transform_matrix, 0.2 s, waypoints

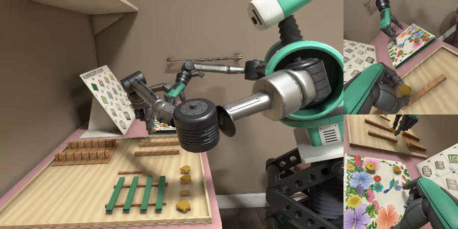R 564 -248 48, -1 -1 -100, 50 86 -1, 72, tips 15 -12 123, 16 106 124, 6 43 75, -10 40 67, -22 39 60. L 573 60 69, 1 -5 -100, -19 98 -5, 11, tips 17 -29 124, 18 -65 125, 6 -45 63, -10 -43 56, -22 -42 50. Base. Camera 181 981 385, 31 -92 -26, -95 -30 -7
right matrix: -0.865 0.503 -0.010 0.564 0.503 0.864 -0.011 -0.248 0.003 -0.015 -1.000 0.048; gripper: 0.072; thumb: 0.015 -0.012 0.123; index: 0.016 0.106 0.124; middle: 0.006 0.043 0.075; ring: -0.010 0.040 0.067; little: -0.022 0.039 0.060
left matrix: -0.981 -0.195 0.009 0.573 -0.195 0.980 -0.049 0.060 0.001 -0.050 -0.999 0.069; gripper: 0.011; thumb: 0.017 -0.029 0.124; index: 0.018 -0.065 0.125; middle: 0.006 -0.045 0.063; ring: -0.010 -0.043 0.056; little: -0.022 -0.042 0.050
base: 0.000 0.000 0.000

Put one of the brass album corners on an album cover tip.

right matrix: -0.865 0.502 -0.010 0.564 0.503 0.864 -0.010 -0.248 0.004 -0.014 -1.000 0.048; little: -0.021 0.039 0.060
left matrix: -0.960 -0.279 0.025 0.604 -0.280 0.959 -0.050 0.017 -0.010 -0.055 -0.998 0.067; gripper: 0.000; thumb: 0.020 -0.054 0.115; index: 0.020 -0.041 0.116
